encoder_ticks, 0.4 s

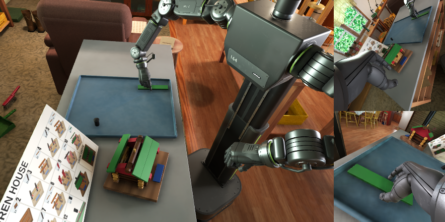R joints 37 75 -99 68 159 -54 -113, 252 -444 21, -30 16 -94, 46 89 0, 27, tips 12 12 104, 13 66 105, 6 37 62, -8 34 56, -18 33 50. L joints 111 84 -115 126 106 -51 -31, 408 256 326, 4 1 -100, -42 91 -1, 17, tips 12 -18 104, 12 -60 105, 6 -36 62, -8 -34 55, -18 -33 50. Torso joints 917. Base. Camera 793 385 861, -44 -53 -72, -83 55 11
2466,2907,926,2825,3853,1431,763,27,12,12,104,13,66,105,6,37,62,-8,34,56,-18,33,50,3312,3005,741,3478,3250,1465,1692,17,12,-18,104,12,-60,105,6,-36,62,-8,-34,55,-18,-33,50,917,0,0,2048

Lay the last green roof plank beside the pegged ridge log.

2465,2905,926,2822,3853,1429,762,18,12,18,104,13,60,105,6,37,63,-8,34,56,-18,33,50,3312,3004,741,3478,3250,1465,1692,17,12,-18,104,12,-61,105,6,-36,62,-9,-34,55,-18,-33,50,917,0,0,2048
